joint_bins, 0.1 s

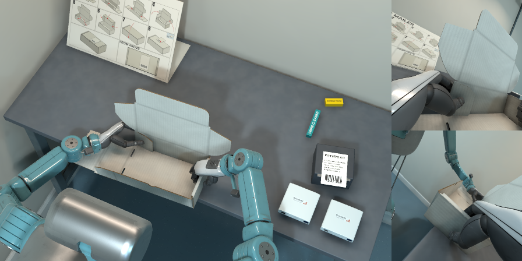R joints 73 11 -58 57 94 -77 -66, 551 -1 829, -6 13 -99, -19 97 14, 3, tips 16 39 122, 20 58 124, 4 58 123. L joints 22 45 -21 87 134 -27 -25, 574 242 840, 24 -91 -34, -96 -16 -25, 0, tips 20 -46 121, 21 -62 126, 5 -57 124. Torso joints 231. Base. Camera -143 -414 2454, 44 28 -85, 51 -86 -1

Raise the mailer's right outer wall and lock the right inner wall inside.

128 128 128 128 128 128 128 0 128 128 128 128 128 128 128 128 128 126 122 135 125 129 121 117 0 128 128 128 128 128 128 128 128 128 128 128 128 128
